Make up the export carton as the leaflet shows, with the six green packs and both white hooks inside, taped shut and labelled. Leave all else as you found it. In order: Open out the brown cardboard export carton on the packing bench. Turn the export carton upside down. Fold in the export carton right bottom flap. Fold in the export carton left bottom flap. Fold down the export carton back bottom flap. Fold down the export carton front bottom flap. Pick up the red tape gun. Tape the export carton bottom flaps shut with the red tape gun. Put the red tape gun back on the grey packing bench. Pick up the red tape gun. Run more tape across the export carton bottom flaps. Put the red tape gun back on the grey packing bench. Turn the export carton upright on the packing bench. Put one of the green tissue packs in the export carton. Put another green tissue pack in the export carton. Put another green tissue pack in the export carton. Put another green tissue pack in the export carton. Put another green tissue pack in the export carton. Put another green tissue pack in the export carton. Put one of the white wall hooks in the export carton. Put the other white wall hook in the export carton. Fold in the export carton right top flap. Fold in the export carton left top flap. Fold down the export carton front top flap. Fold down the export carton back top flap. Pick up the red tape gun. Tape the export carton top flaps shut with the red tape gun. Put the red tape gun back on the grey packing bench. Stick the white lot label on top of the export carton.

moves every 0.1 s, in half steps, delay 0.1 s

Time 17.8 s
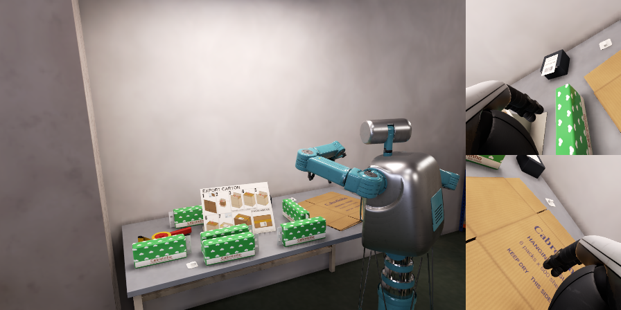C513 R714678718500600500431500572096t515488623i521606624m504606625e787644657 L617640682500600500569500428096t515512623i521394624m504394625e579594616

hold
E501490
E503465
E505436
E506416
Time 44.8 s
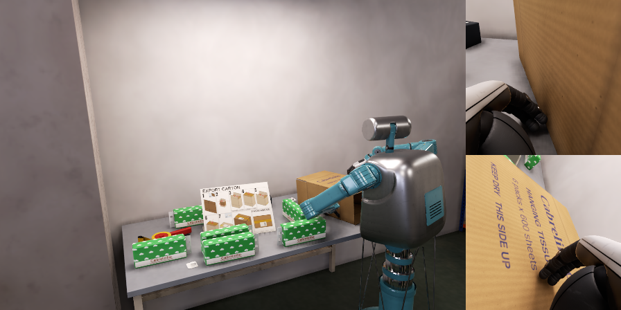C513 R704663760495598521403490521069t517505624i520588626m504590625e790607710 L647709714559571539558496418068t514494624i520412625m504412625e587659621

L480498495i501499500e487492492
Rt501500501 L486498496500498502500e493496493
Ri502497501 L490498499
Ri502497500
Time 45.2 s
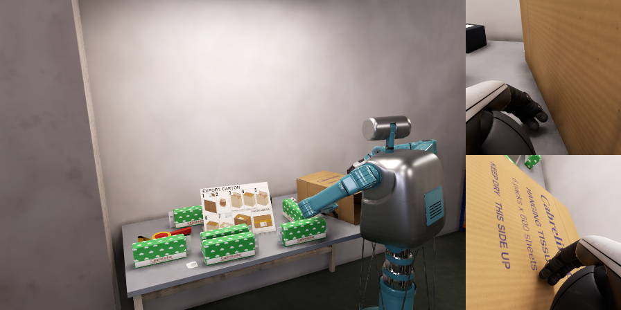C513 R704663760495598520403491522069t517504625i520588625m504590625e790607710 L644708713557572539559497419070t515496624i521411625m504411625e585657620

Rt501500500
Rt500499500i502498500
Rt499503500i501497500m500498500
R502516500t499504500 L500502502
Ri501498501e495492505 L500504502e504496499
Ri501499501e493480505 Le508490497
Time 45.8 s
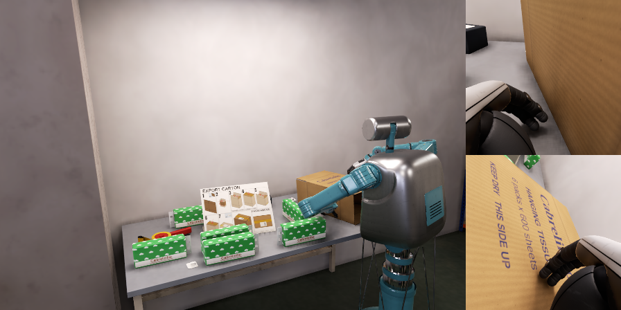C513 R704664760495598520403490522068t515505625i520588625m504588625e790607710 L643708713557572539559497419070t515496624i521410625m504411625e585657620

Rt500502500e489466507 Le513484496
R502518500t500501500i501499500m500501500e487454510 Le517482494
Ri501499500e484450512 Le519478492
R504516501t501500500e482450512 L500502500e521478493
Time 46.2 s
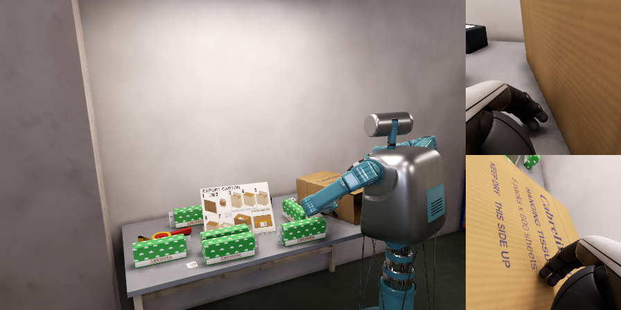C513 R704664760494598520403490522068t515506625i520589625m504588625e789602711 L643709713557572539559497419070t515496624i521410625m504411625e587654619

Re482452512 Le521478495
R504514502t500499500i501497501m500499500e482460512 Le517482494
Re485470510 L500500502e513486496
R504512501 L500498502e508492499
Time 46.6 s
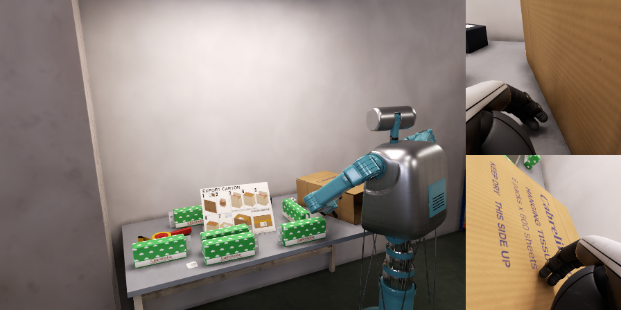C513 R704664760494598520403490522068t515505625i521589625m504588625e787593712 L643709712557572539559497419070t515496624i521410625m504411625e591649618

R504514501i501500500m500501500
L500500500
hold
hold
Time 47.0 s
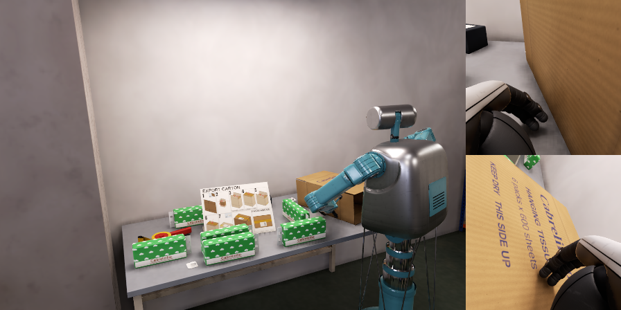C513 R704664760494598520403490522069t515505625i521589625m504589625e786591712 L643708712557572539559497419070t515496624i521410625m504411625e592648618

L492488497
L485476492500500502500
L482464484501502506500
L487458476505504511500
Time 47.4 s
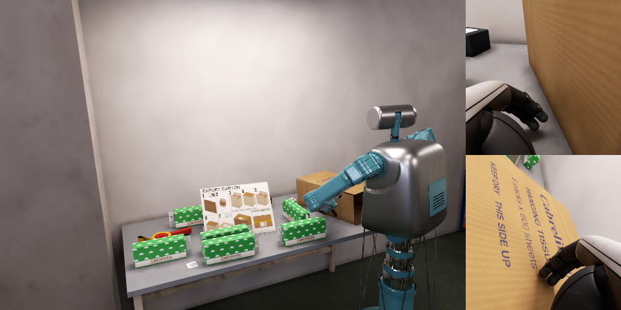C513 R704664760494598520403490522069t515505625i521590625m504589625e786591712 L641705711556573539559498419070t515496624i521410625m504411625e590647617

L498464469508510517500
L508472467513514522500e480490479
L516480466517516524500
L518482466517516526500
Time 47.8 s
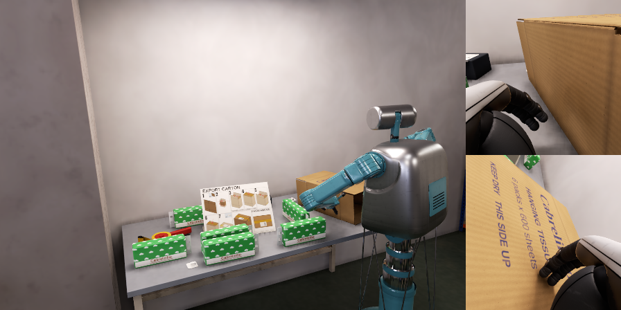C513 R704664760494598520403490522069t515505625i521590625m504589625e786591712 L641698704549577541552512415070t515496624i521410625m504411625e585644612

L521484464517518526500
L521484464517518526500
L521484464517516526500
L521484464517516526500e494498485
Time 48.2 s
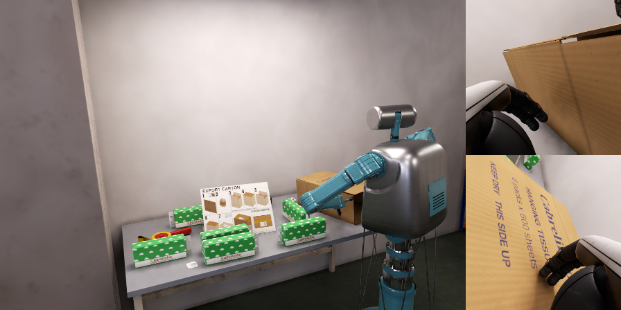C513 R704664760494598520403490522069t515505625i521590625m504589625e786591712 L645694696538581545536532412070t515496624i521410625m504411625e583645607

L521484464517518526500
L519482464517518528500
L519484464517516526500
L521484464517516526500
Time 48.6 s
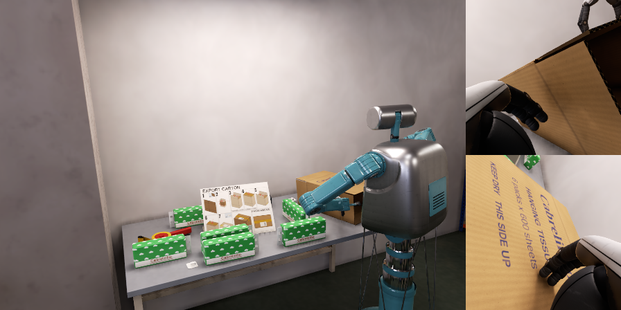C513 R704664760494598520403490522069t515505625i521590625m504589625e786591712 L649690688527581551516549414070t515496624i521410625m504411625e582645603

L521486464517518526500
L520486466517518526500e495496491
L522492471515516524500e498500498
L527500479513514522500e506508503
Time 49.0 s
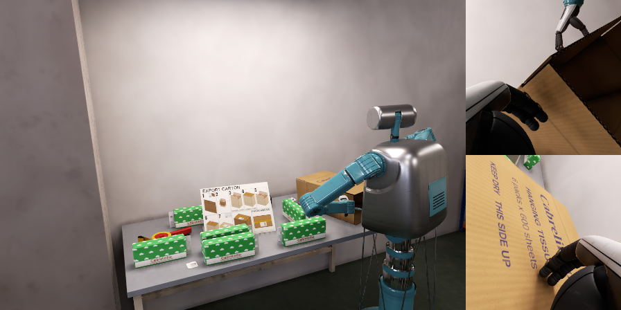C513 R704664760494598520403490522069t515505625i521590625m504589625e786591712 L653687681518579559495560421070t515496624i521410625m504411625e581645600

L537514497510510515500e520520515
L544520516507506509500e533526528
L549518530e539526539
L549512541e540522548
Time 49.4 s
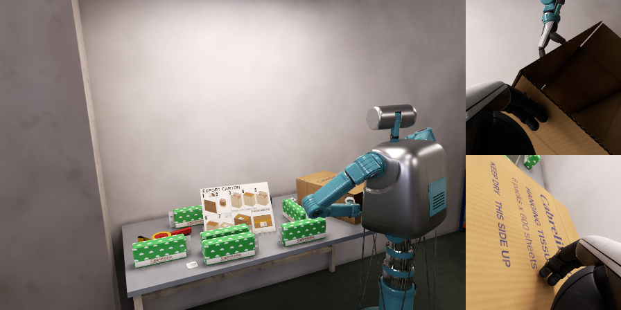C513 R704664760494598520403490522069t515505625i521589625m504589625e786591712 L661689681514576563483565426070t515496624i521411625m504411625e585648603

Ri501498500m500499500 L544506552
Ri501501500m500501500 L535502559
L520500565
L507502568
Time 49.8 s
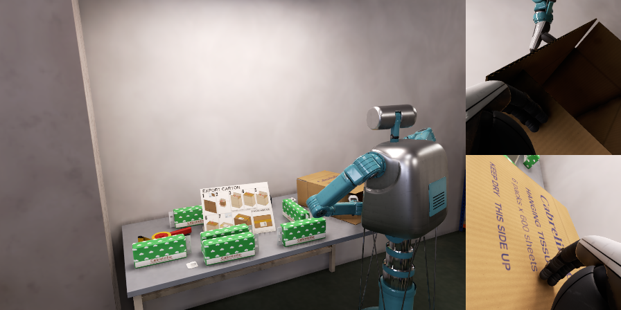C513 R704664760495598521403490522070t513503624i519587625m504589625e786591712 L670690692514576564484565426068t515496624i521411625m503414625e593652612

L493502568m501496500e511482544
Ri502500501 L484500564m501494500
Rt503504500i502498501m500499500 L484498548
L486498532m500493500
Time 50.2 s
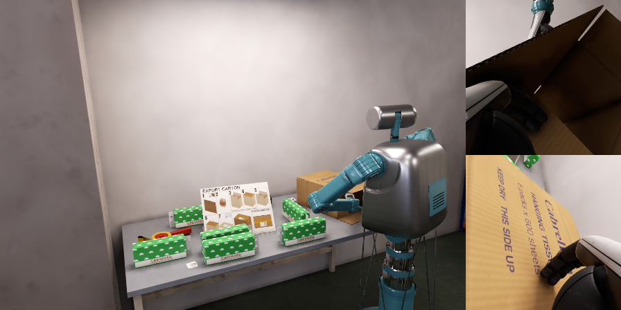C513 R704664761495598521403490522072t513504624i519592625m504590625e786591712 L668690704514576563483565426069t515496624i521410625m505413625e596650620

Rt502505501i502493501m500497500 L490500517
Rt502503501i502495501m500499500
Lm499495500
Rt502502500i502493500m500499500
Rt502503500 Lt500502500i500498500m499493500
R504510499t502501500i502495501m500501500 L497500496t500505500i500495500m499489500
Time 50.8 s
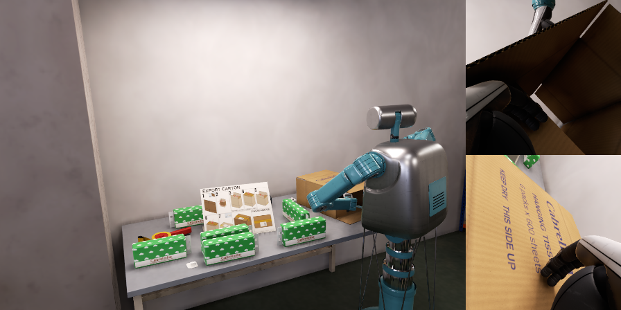C513 R704664760495598521403490522070t513505625i519592625m504588625e786591712 L667690706514576563483565426070t515496624i521410625m505411625e596649621

R504506499t502497500i502499501m500505500 L500500484m499489500
R506496501t502494500i502502501m500507500 L502502466m498491500
R506488501 L504502450e489508474
R503478504t501496500 L508504437e490508470
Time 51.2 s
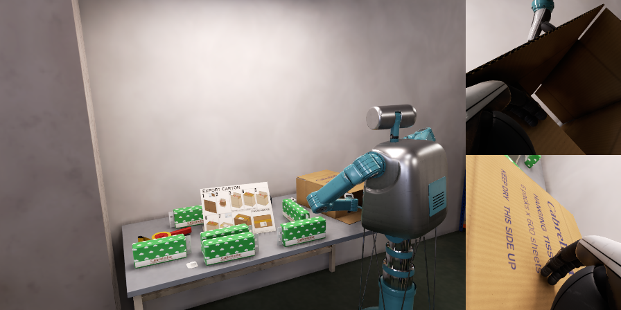C513 R705663760496598520403491522075t514502625i520593625m504592625e786591712 L668690703514576563483565426081t515500624i521406625m504402625e595650619

R505472507t500499500 L507502432498500500500m500501500
R511472509 L494494435496504501500m501505500
R517472512 L477486441494506503500m501506500
R522472515 L455472446492510503500e438454466
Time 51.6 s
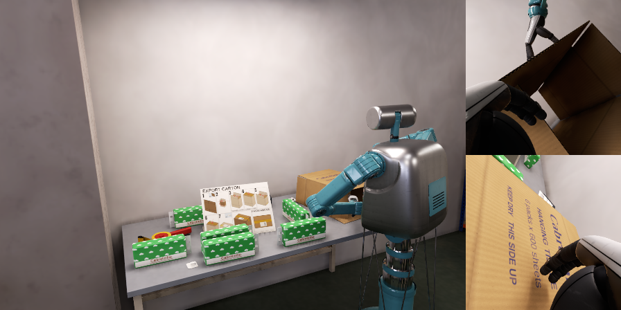C513 R706658762496598520403492522080t515499624i521594626m504594625e788591711 L668690689514577562482563425082t515501624i521406625m503401625e592651611

R530472518 L438460450487514504500
R534472520 L429454455485518504500
R534472520 L429452457485518504500
R532474520 L431454457485516506500e438400448
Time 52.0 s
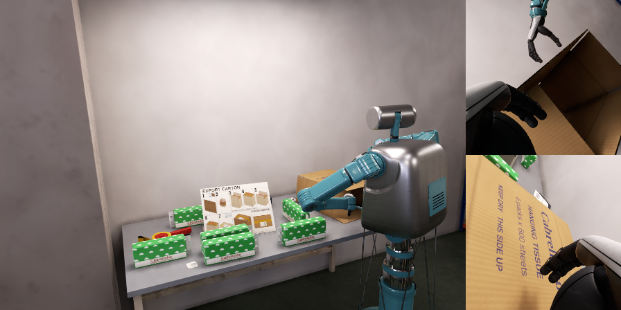C513 R712652765496598520403492522080t515499624i521594626m504594625e791593708 L657683677517582554473557422080t515501624i521406625m504405625e577638602

R528476518 L436458462487514504500e452404449
R520482515 L451468472490510503500e469428458
R513488510 L470480482492508501500
R507496505 L485490492
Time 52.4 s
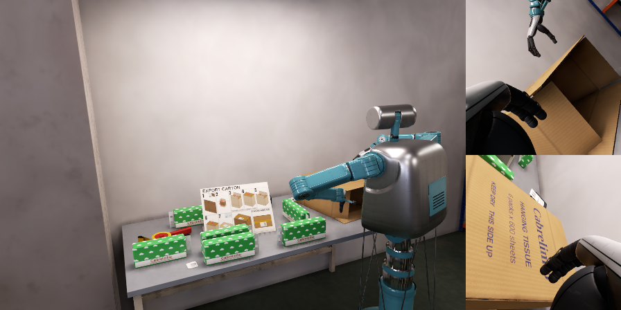C513 R718647769496598520403492522080t515499624i521594626m504594625e793594706 L644674668520587544464549421080t515501624i521406625m504405625e567620591

hold
R500500500
hold
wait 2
B504499500
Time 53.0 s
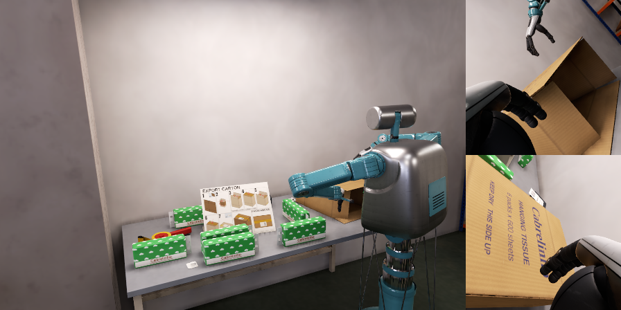C513 R719646770497598520403492522080t515499624i521594626m504594625e793594706 L642673667520588542462547420080t515501624i521406625m504405625e566617589

B514494499
B524489498
L499502506 B527488498
B520492499
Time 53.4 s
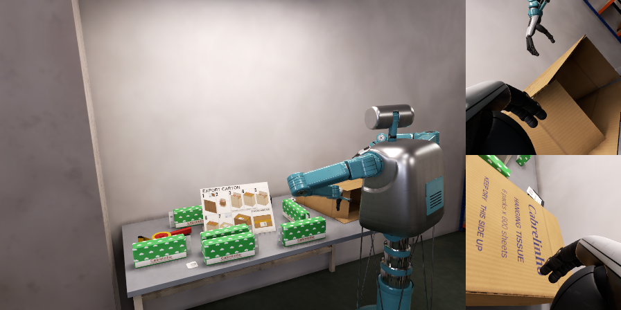C513 R718646775497598520403492522080t515499624i521594626m504594625e792594712 L641673673521588543462547421080t515501624i521406625m504405625e565617596

hold
hold
hold
hold
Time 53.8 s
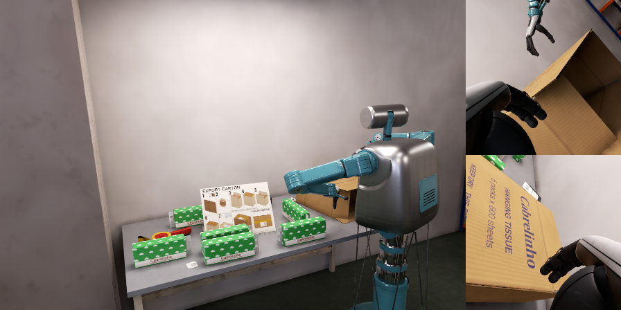C513 R717646781497598520403492522080t515499624i521594626m504594625e791594717 L640673679521588542462547421080t515501624i521406625m504405625e563617601

hold
hold
hold
R500504500 L500504500e504520486
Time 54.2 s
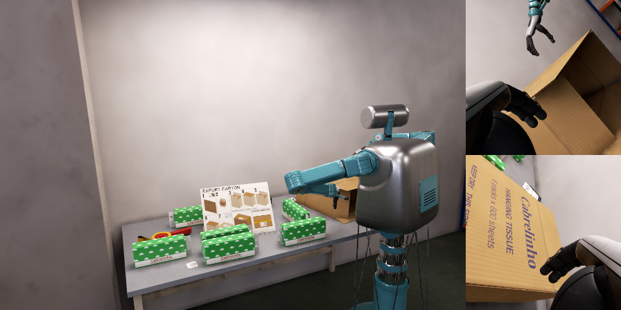C513 R717646781497598520403492522080t515499624i521594626m504594625e791594717 L640673679521588542462547420080t515501624i521406625m504405625e563617601

R500520502e498510502 L500518502e511566461
R500534502e498524504 L500534500e519600446
R498540500e500538502 L498542498e523606448
R500538498e502546500 L498536500e524594457
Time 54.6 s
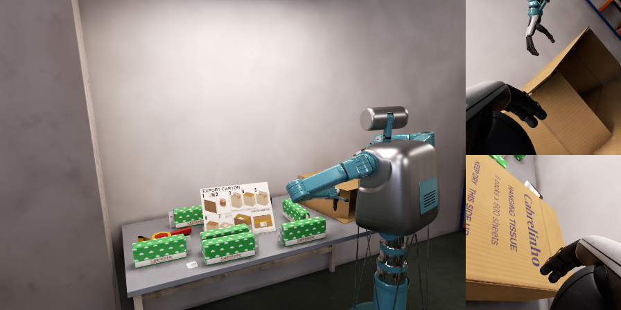C513 R717650781497598520403492522080t515499624i521594626m504594625e791597717 L640677679521588542462547420080t515501624i521406625m504405625e566629595

R500520500e502536500 L500522500e525574465
Re500512500 L500506500e522544472
Le512518485
hold
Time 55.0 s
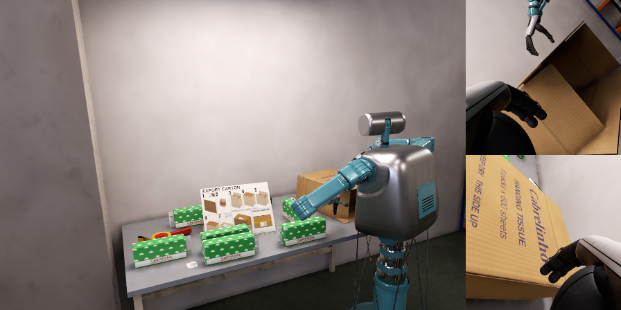C513 R717655781497598520403492522080t515499624i521594626m504594625e791604717 L640682679521588542462547420080t515501624i521406625m504405625e570644587

hold
hold
R502502500498502504500t500504500i500496500m500495500 L497498508499498496500t500495500i500505500m500505500
R502504500495506507500 L494496517499494494500
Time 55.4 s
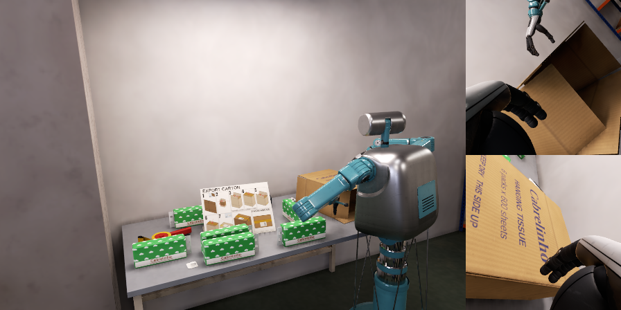C513 R717655781497598520403492522080t515499624i521594626m504594625e791604717 L640682679521588542462547421080t515501624i521406625m504405625e571645586

R504508500490512513500t500504500 L490494531497490490500i500503500m500501500
R506512501486516516500m500499500 L487494541496486483500t501490500i500506500m500503500
R508516501483518520500t500507500i500496500m500498500 L484492548497484479500t500499500i500501500m500501500
R506516501483520522500t500501500i500501500m500499500 L483490552497482479500
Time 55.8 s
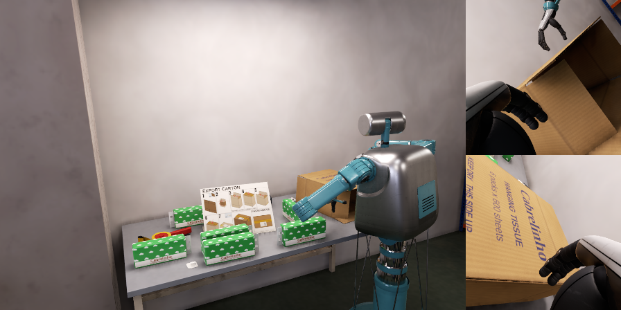C513 R718657781489599513406486531071t515504624i521591626m504589625e793609716 L638681685525587542471548417069t515494624i521411625m504409625e571647589

R506516503483520524500i500499500m500501500e506560483 L483488554497482479500t500504500
R508516503483520524500m500501500e504560480 L483490554497482477500
R508518501483520524500i500499500e504548480 L481492552497482477500
R508518501483520522500e505540478 L481490552497482479500
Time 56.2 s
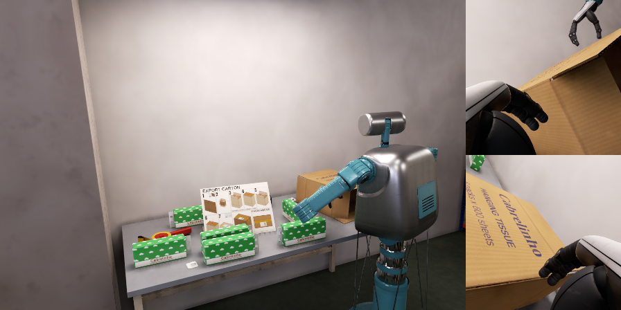C513 R718660781474596503415475546069t515505625i521589626m504589625e794621712 L634678696533584543490549413069t515495624i521411625m504410625e573651595

R506518501483520522500e502540480 L483490552497482479500
R506516501483520522500e503536478 L483490552495482479500
R508518501483520524500e501536478 L481492552495482479500
R508518499483520524500 L483490554497482479500
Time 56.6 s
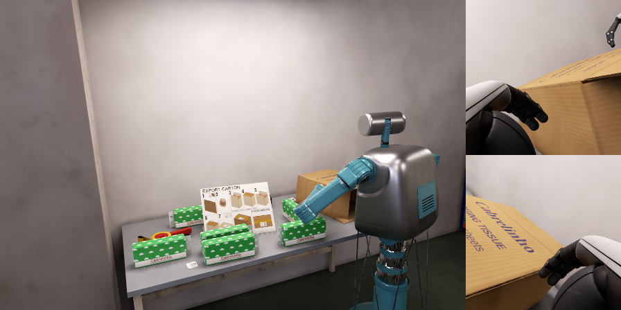C513 R719663781458591496428469562069t515505625i521589626m504589625e795629708 L631676708541579545509546412070t515495624i521411625m504410625e576654602

R506518499483520522500 L483490552497482479500
R506518501483520522500 L481490552497482479500
R506518501483520524500 L481490552497482479500
R506518499483520524500 L483490552497482479500
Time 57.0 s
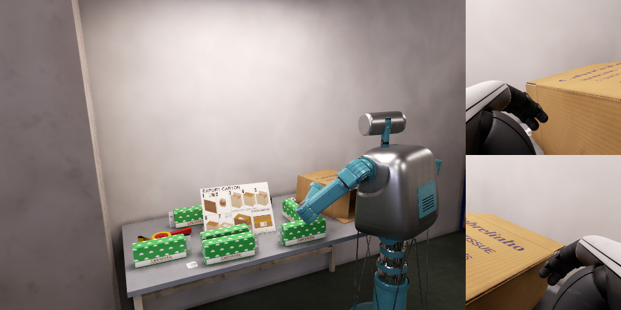C513 R720667781442581493444467576069t515505625i521589626m504589625e794636703 L627674719547574549528540413070t515495624i521411625m504410625e580658609

R506518499483518522500 L486492551497482479500
R506516499486516518500 L486494545496484481500
R504512499490514515500 L490494533498488486500
R502508498493510509500 L491494521499492492500e506502517
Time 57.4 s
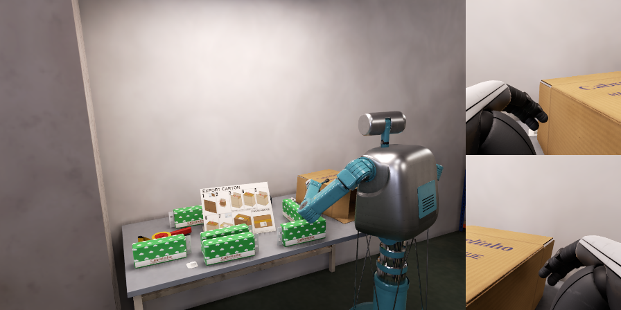C513 R721670780428569492461469587069t515505625i521589626m504589625e794643698 L624672730551568553544532416070t515495624i521411625m504410625e585661617

L497498510e501498508
L500500504500498500500e500500504
hold
hold
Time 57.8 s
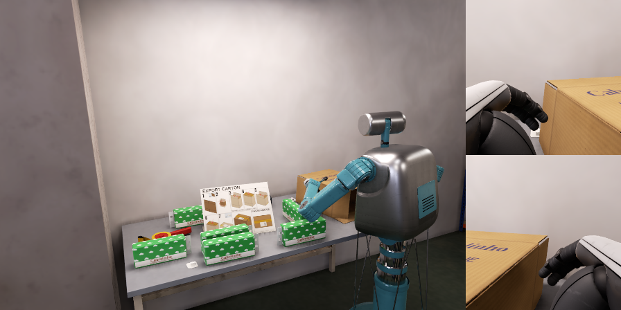C513 R721671780425566493466471589069t515505625i521589626m504589625e794644697 L623671733552566554548530418070t515495624i521411625m504410625e585661619

R496510500 L504510502
R490524497 L510526503
R483544492 L517546508
R475560489e481530494 L523560511
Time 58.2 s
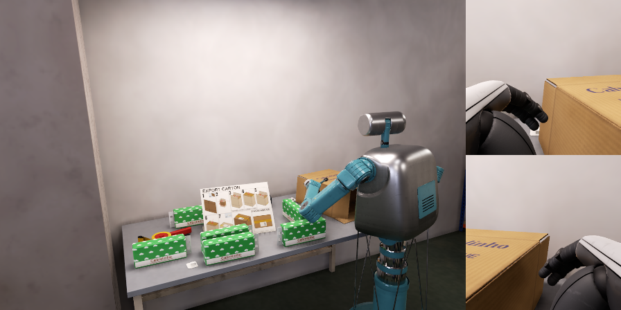C513 R720673780425566493466471589069t515505625i521589626m504589625e793646697 L624673734552566554549530418070t515495624i521411625m504410625e587662620

R471562488e478532495 L527562513
R471554486e478530495 L529556512
R473538487e485522494 L527538511
R477520489e492510497 L523518511
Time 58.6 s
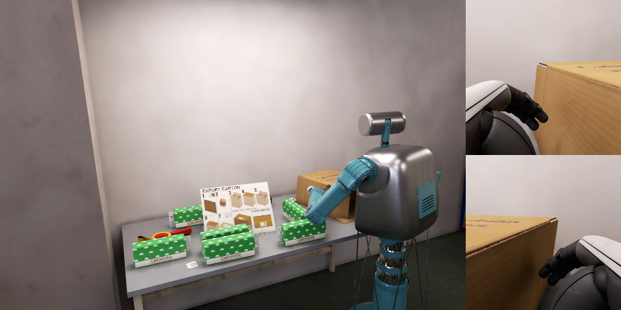C513 R715686777425566493466471589069t515505625i521589626m504589625e788653695 L629686736552566554548530418070t515495624i521411625m504410625e594667621

R479508489e498502500 L521508509
R483502492 L517502508
R485500492500498502500 L515500506
R487502492t502499500i502500500 L515502506
